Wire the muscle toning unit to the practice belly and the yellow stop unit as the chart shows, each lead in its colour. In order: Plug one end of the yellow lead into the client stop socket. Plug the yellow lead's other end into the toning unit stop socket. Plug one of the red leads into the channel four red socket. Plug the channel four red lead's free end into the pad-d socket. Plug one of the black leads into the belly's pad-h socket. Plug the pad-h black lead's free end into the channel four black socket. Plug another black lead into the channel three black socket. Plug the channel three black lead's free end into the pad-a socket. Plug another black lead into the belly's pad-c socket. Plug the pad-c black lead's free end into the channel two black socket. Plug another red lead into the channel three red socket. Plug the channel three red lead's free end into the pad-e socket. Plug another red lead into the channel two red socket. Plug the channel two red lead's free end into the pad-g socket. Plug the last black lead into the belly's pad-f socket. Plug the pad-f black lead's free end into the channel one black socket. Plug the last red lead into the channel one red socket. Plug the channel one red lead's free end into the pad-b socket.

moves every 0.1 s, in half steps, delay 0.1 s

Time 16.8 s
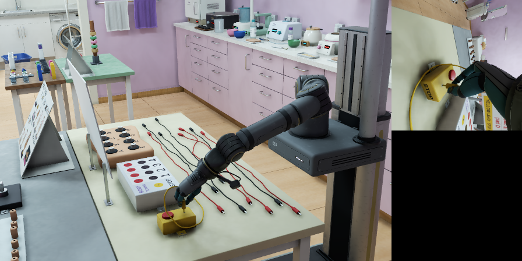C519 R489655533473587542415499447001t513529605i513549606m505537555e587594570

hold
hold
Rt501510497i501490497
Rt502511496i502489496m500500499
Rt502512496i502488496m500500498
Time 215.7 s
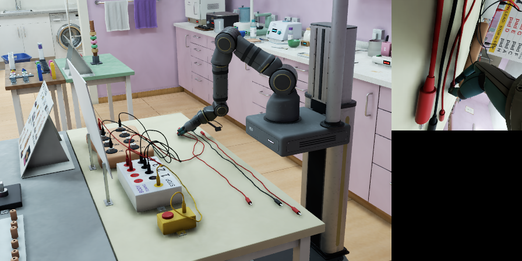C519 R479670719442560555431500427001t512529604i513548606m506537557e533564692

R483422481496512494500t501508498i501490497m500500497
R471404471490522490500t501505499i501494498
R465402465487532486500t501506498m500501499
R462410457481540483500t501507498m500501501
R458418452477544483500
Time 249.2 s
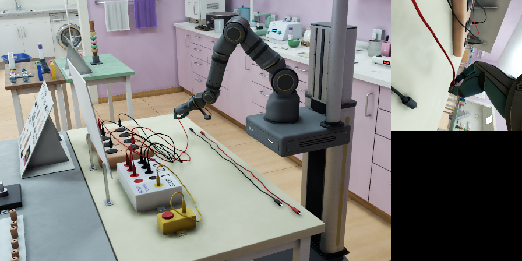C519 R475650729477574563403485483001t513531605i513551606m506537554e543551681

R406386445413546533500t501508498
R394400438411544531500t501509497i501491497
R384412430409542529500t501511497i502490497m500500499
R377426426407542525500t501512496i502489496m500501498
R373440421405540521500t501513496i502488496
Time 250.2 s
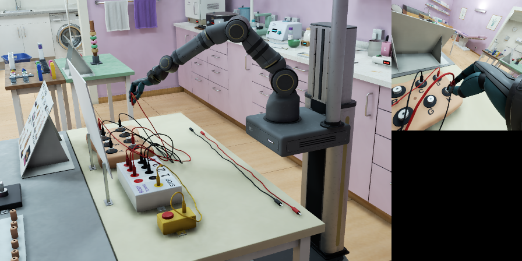C519 R429625697459584466427492568000t512531605i514550606m506538553e538556680

R453564470470516507500
R478586487
R492592498498502502500
R500582500t501509497i501491497
R500560502t501506498i500494498
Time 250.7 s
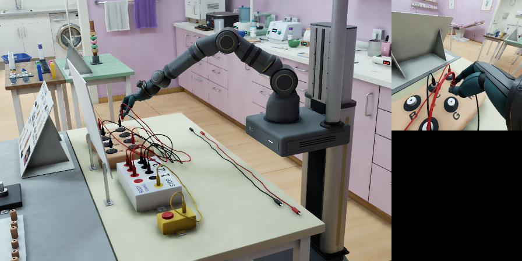C519 R422640693453578458433500574000t512531605i514551606m506538553e530565684

R502534500t501507498m500499501
R500516500
Rm500499502
hold
hold
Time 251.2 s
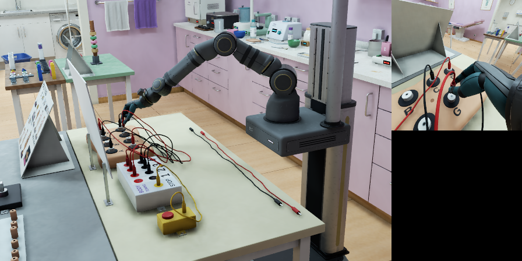C519 R422644693453578458433500574000t512531605i513551606m506537555e529567686

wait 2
R502508498502500492500
R500510496504500488500
R500512496
R498510498502500494500
R500510500
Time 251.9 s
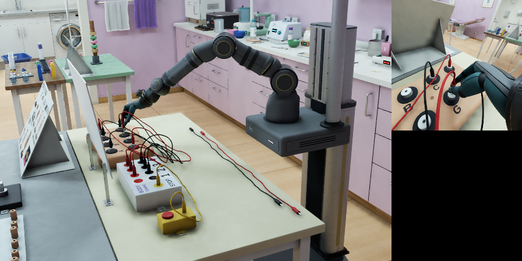C519 R423646692457581459433502574000t512531605i513551606m506537555e528569681

R498510500
R500510500
R500508500
hold
R500504500
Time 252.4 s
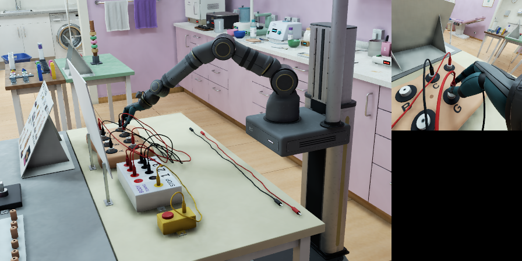C519 R422648692458581459432502574000t512531605i513551606m506537555e527570681

R500504500
Rt501508497i501492498
Rt501510497i501491498m500501499
Rt501511496i502489497
Rt501511496i502488496m500501498
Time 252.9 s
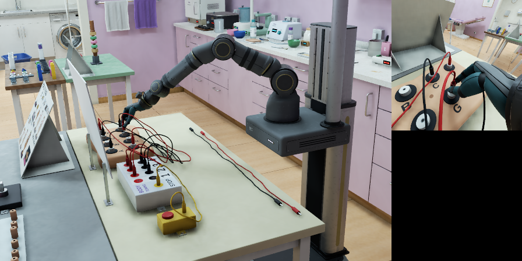C519 R422648692458581459433502574000t513532605i513551606m506537554e527570681

Rt501513495i502486495
hold
hold
R500506500t502516494i503484494
R500510500t502517493i503483493
R500512500
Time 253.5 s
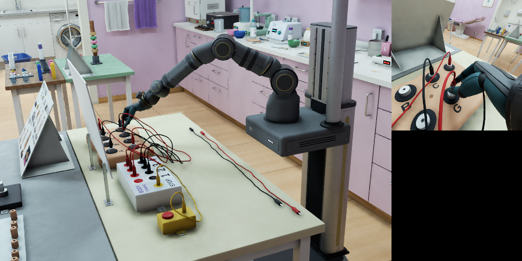C519 R422648692458581459433502574000t513532604i513551606m506538553e527570682

R500512498i503483494
hold
R500506498
hold
hold
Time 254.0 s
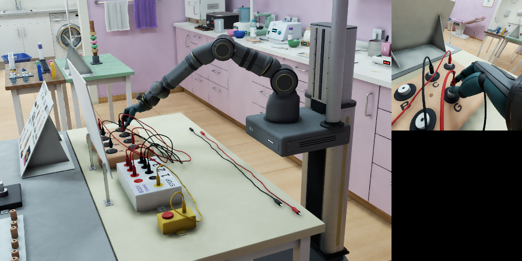C519 R422649692458581459432502574000t513532604i515551606m506538553e527570682

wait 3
R500508500
R500510500
hold
hold
R500508498
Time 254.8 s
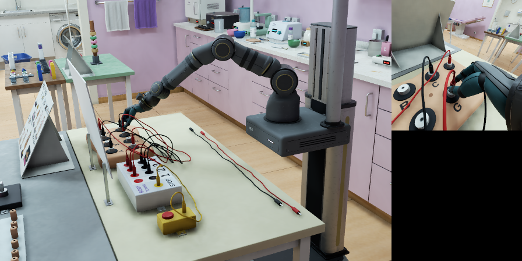C519 R423650692457581459433502574000t513533604i515551606m506538553e527571682

hold
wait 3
R500512496t503523489i503475488
R500516496t504526487i504472485
R500522496
R502524496t503527487
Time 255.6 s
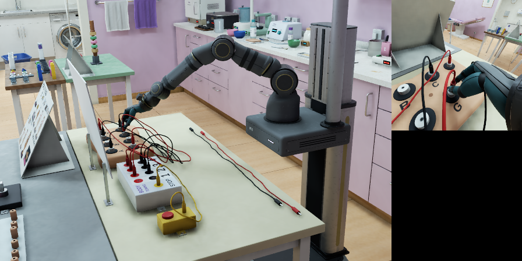C519 R422650692457581459433501574000t514532604i513550606m506538553e526571683

R502526496i505473486
R502526496
hold
R500516494
R500510494
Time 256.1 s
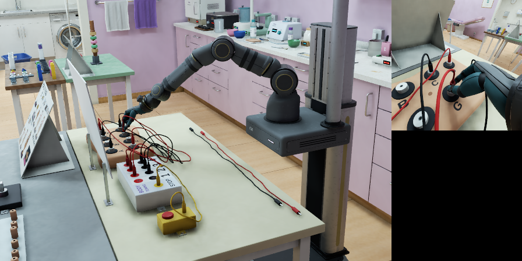C519 R423652693457580460433501574000t516532605i514550605m506538553e526571684

R500504494
hold
R500504496
hold
hold
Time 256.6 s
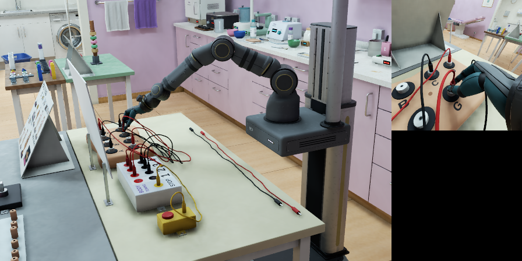C519 R423651692457581459433502574000t515532605i514550605m506538553e526571683

R500502498t501521490i503479490
R500498500t500508498i501492498
Rt500499500i500501500
R500496502t500499500i500501500
R504486504t500499500i500501500
R514468510502500500500t500498500i500502500
R537442527514490498500t500493499i500505499m500500501
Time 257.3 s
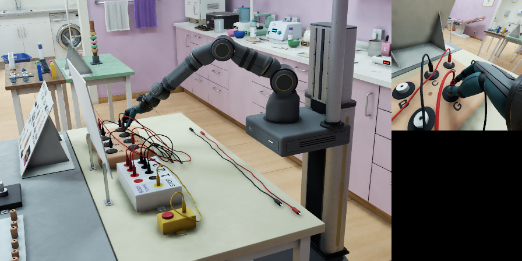C519 R423650693458581459432502574003t515529605i514552606m506538553e527570683

R563424542530480495500t499494499i499504499m500499505
R588430555550464490500t498496500i499501500m500498506
R606448558567454486500m499499506
R620474558577446483500m499500505
R632490559583444483500m500500502
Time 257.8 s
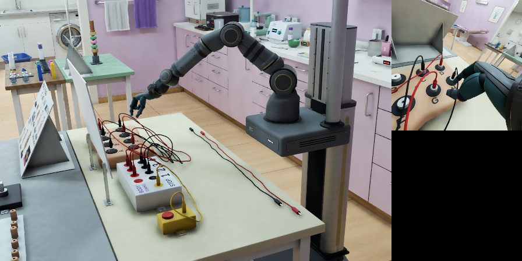C519 R438638703468592477420486558010t513523605i513556606m505536560e541554687

R642506557583444481500m500500502
R648516555583446481500
R648528553583446479500e570460502
R644536549583444477500
R634546547581442475500
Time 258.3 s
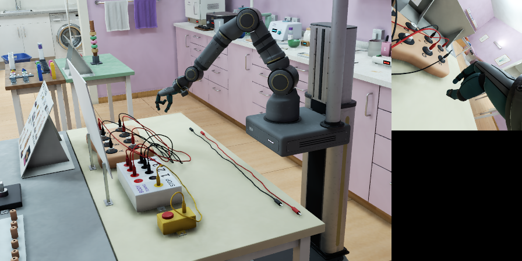C519 R467640716479595523403476511009t513523605i513555606m505536562e556544689

R625556542577442475500
R609572542569446478500
R591584539557454482500
R559580534536470487500
R531564525
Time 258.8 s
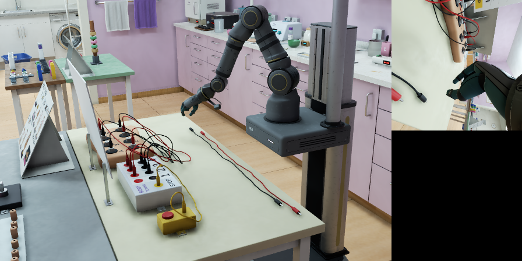C519 R491653726476577559406497466009t513523605i513555606m505536562e554546693

R509538514
hold
R500506502
hold
hold
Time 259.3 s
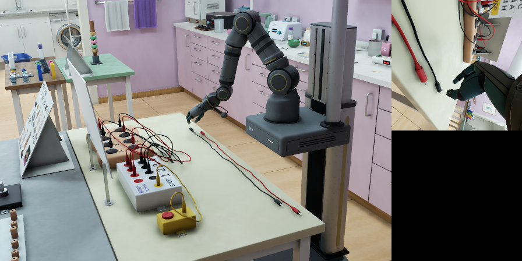C519 R493660729475574562407500463009t513523605i513555606m505536562e550549696

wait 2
R498500504504500500500
R496504508510500502500
R494518512520500507500
R494534514528500511500
R496550514528500511500
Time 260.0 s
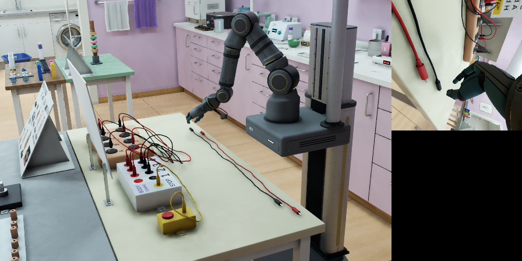C519 R492662730473568568407500463009t513523605i513555606m505536562e546552696

R498556510522500509500
R498550506
R498536502
R498520500
hold
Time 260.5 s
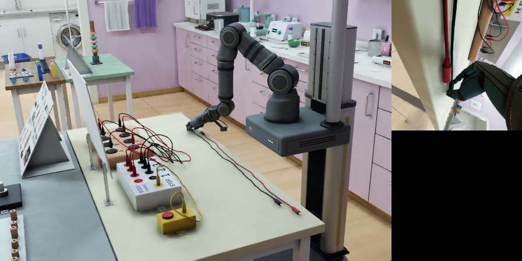C519 R492670732470560574407500463009t513523605i513555606m505536562e537562699

hold
hold
Rt501506500i501495500
hold
R500502500t501507500i501494500
Rt501506499i501492499
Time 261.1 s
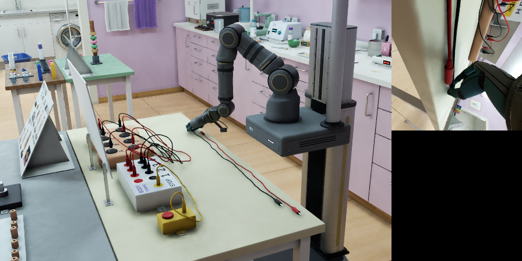C519 R492670732470560574407500463004t512528605i513553606m505536562e537562699

Rt500506499i501492499
Rt500502499i501494499
Rt501506498i502492497
Rt501511496i502487495m500500498
Rt502513495i503485494m500500497
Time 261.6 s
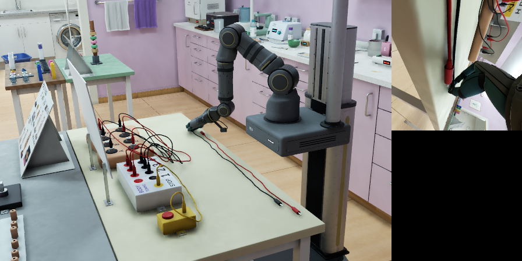C519 R492670732470560574407500463000t513531604i513551606m505536562e537562699

hold
Rt501512496m500500497
hold
R500494498m500500497
R500478496e518478497
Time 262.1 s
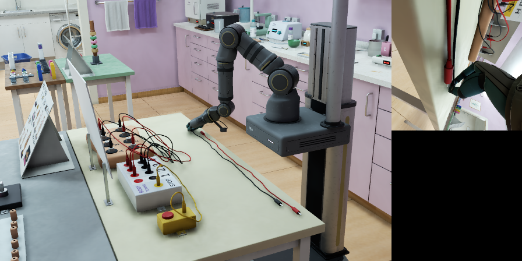C519 R492670732470560574407500463000t513531604i514550606m505536557e537562699

R488444488494504500500
R473404475484512503500t501508498i500490497m500500497
R452376456468524511500t501505498i500493498
R432364438449536516500t501506498m500501499
R415366421433542520500
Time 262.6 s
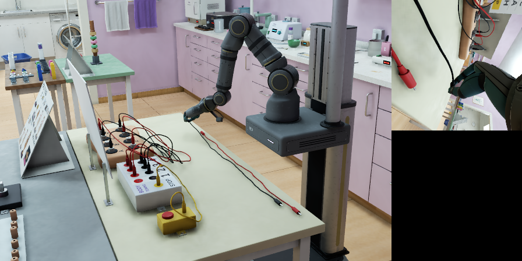C519 R486653726475569568404491474001t512530604i513550606m505537554e550548691

R399376408419544523500i501494498
R389392400411542523500t501508498i501493498
R382408396407538521500t501509498i501492498
R378422392405532517500t501510497i501490497m500500499
R374434387403526513500t502511496i502489496
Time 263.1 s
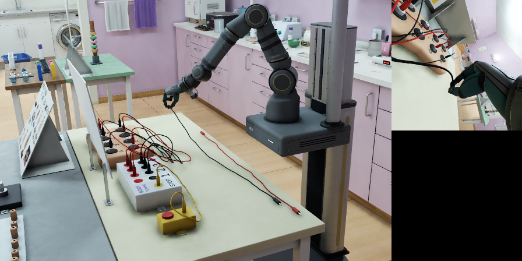C519 R464632705478595523405474514001t512530605i513550606m505537554e558542682

R370450385400524508500t502512496i502488496
R368464385398522506500t502513495i502487495m500500499
R370482389402520505500e416552497
R378502398408518503500e412566511
R399526418426514501500t502513496e419568517
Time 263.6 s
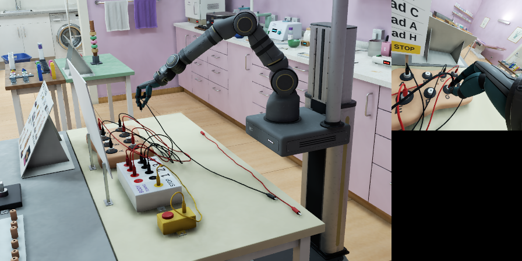C519 R438624679473588461410491542000t513530604i513549606m505537553e544550679

R430548445454508500500e435562524
R463566473478504501500e455550532
R484576493e468542545
R496582504e476544561
R500582510t501509497i501491497e481550579
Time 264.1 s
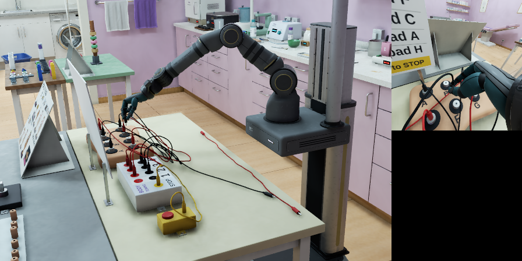C519 R429636671471578444411501546000t513530605i513549606m505537553e533561686

R501568516t501506498i501494498e487548580
R503542524t501507498m500500501e496534560
R503518524t500506498i501493498m500500502e501516534
Re502506514
hold
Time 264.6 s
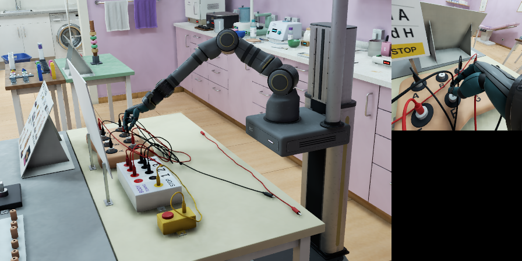C519 R429645675471578444412500547001t512530605i513550606m505537554e532567697

hold
hold
R500500500
hold
hold
R502510496
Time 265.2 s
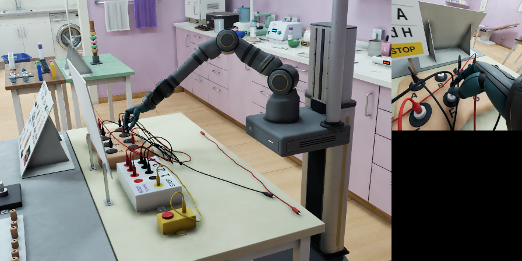C519 R429646675471578444412500547001t512530605i513550606m505537555e532567697

R502508498500500502500e510534566
Re511540572
R500500504
R500504502
R498508500
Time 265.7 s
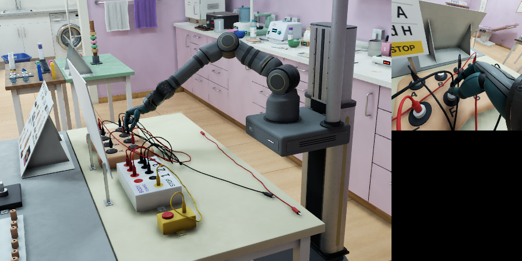C519 R429647675470578445412500547001t512530605i513550606m505537555e533573706

R498510500
R500510500500500502500
hold
Rt501507498
Rt501509497i502491497
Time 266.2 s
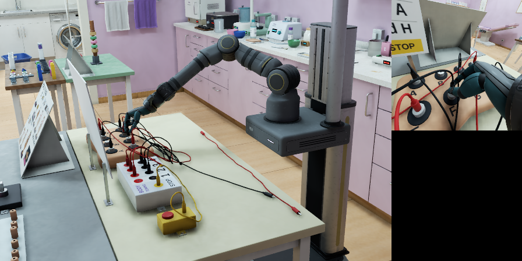C519 R429648675470577444412499547001t513530605i513550606m505537555e533575709

Rt501510497i502490497m500500499
Rt501511496i502489496
Rt501512496i502488496m500500498
Rt501513496i502486495
hold
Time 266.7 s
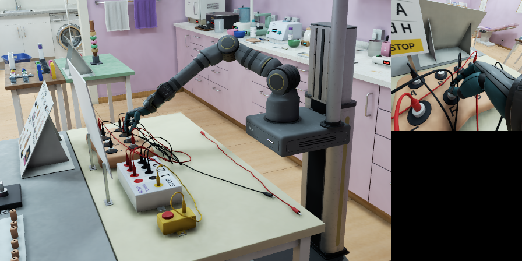C519 R429648675470577444412499547000t513530604i515549606m505537553e534576709

hold
Ri501487495
R498504500t502520492i503480491
R498508500t503527487i504473486
R498512500t503528487i506473486
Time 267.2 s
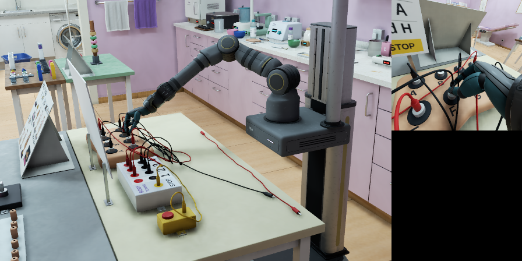C519 R429649675470577444411499547000t513531604i513549605m505537553e533576709

R500512500
R500512500
R500508498
R500508498
hold
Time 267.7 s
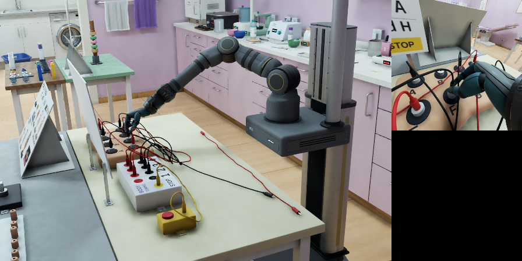C519 R429650675469577444412499547000t513531604i513549605m505537553e533578710

R500512500
R500516500
R500520500
R500524500
R500526498
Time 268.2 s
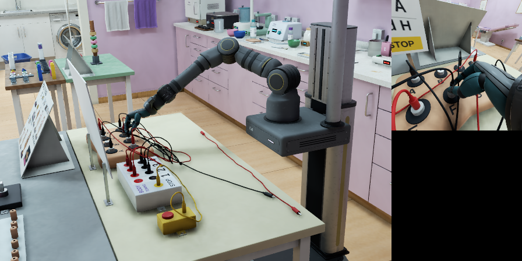C519 R430651675469577444412498547000t514531605i513549605m505537553e533579712

R500524498
R500520498
hold
R500514498
R498506498
R498504498
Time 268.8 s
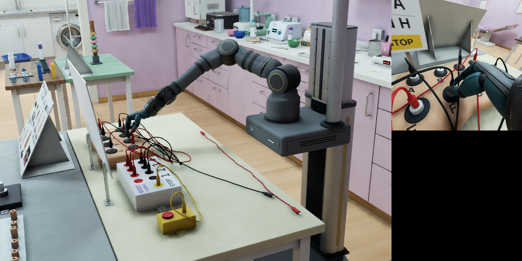C519 R430652675469577444412498547000t515531604i513549605m505537553e533580712

hold
hold
hold
R500502500m500501500
R500500500500500500500t501520491i504480491m500500502
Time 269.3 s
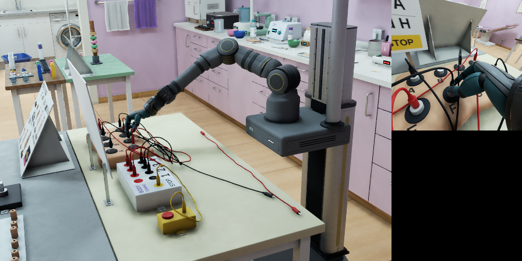C519 R429651675469577444412499547000t515531605i513549605m505537553e533579711

Rt499505497i501494497m500499506
R500498500t498494500i500505500m500499505
R504486502t498492500i499506500m500500507
R514470502500498500500t498492500i499506500
R542452488496490502500t499496500
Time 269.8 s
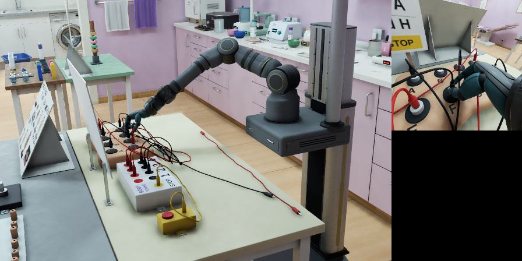C519 R430650676469577444411499546009t513524604i513555605m506537561e534577711

R575442465492482504500i500501500
R606452432488470504500i500499500
R625466406486460503500t500501500
R632484391484454503500
R632494385484452503500
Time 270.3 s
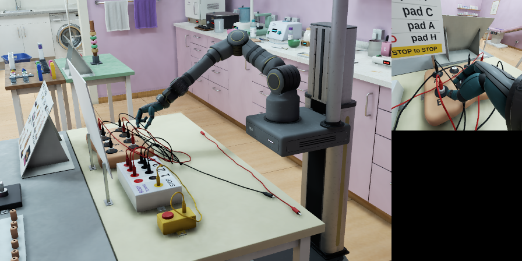C519 R448641665478573435405499532010t512523604i512556605m506537562e544572719

R632500381484452501500
R630504379486452502500
R630508379488452500500
R630512379490452498500
R630514377490454496500e484532503
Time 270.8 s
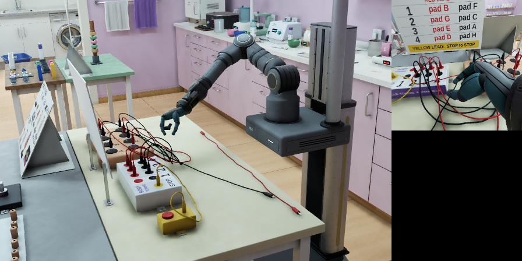C519 R478641638502566425400499496010t512524604i512555605m506537562e551578728

R630516377490454496500e472538497
R628518378490454494500e462544491
R628520380490454494500e453546482
R628524380490456494500
R630526383490456494500
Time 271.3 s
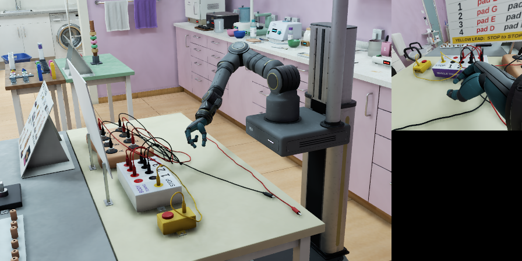C519 R506645613529560425406501465010t512524604i512555605m506537562e543588726

R630530385488458494500
R630536385488458494500
R630544389486460494500
R628552390488462494500e447620420
R620564402488470494500e467632419
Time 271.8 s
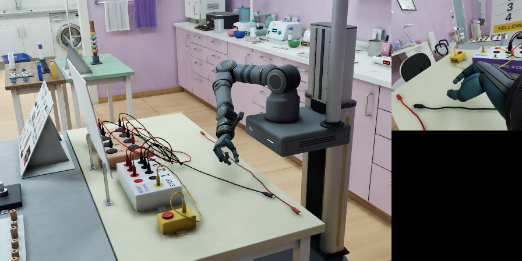C519 R534653590552552433421501439010t512524604i512555605m506537562e530607714

R605572416492478496500e487632425
R578568439494488498500
R549556462
R523534483
R508516494
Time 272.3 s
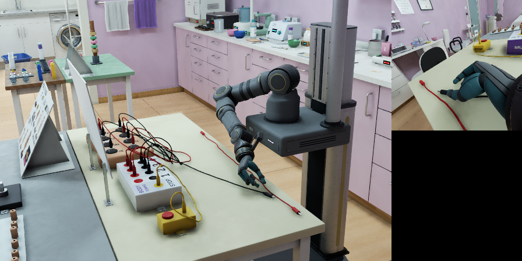C519 R550665578560548436427500431010t512524604i512555605m506537562e530628703

hold
hold
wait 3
R500500496t500499500i500499500
R504500492498500498500t501506498i501492498
R511504482496500496500t500501500i500498500e501516484
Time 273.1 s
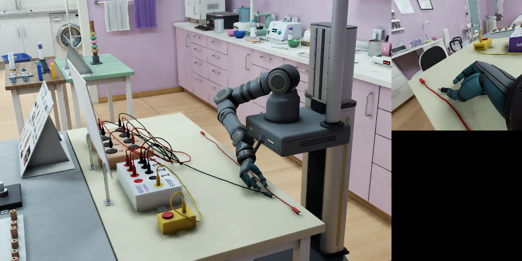C519 R550666577560548436427500431008t513524604i513553605m506537562e530630702

R517510477492500492500t501504499i501496499e505526480
R519520475492502492500t501512497i502488496m500500498e511536478
R517528479490502492500t500499500i500501500m500500501e517540483
R510528486494502494500t500505499i500495499m500500499
R504522494t499494502i499508502m500500501
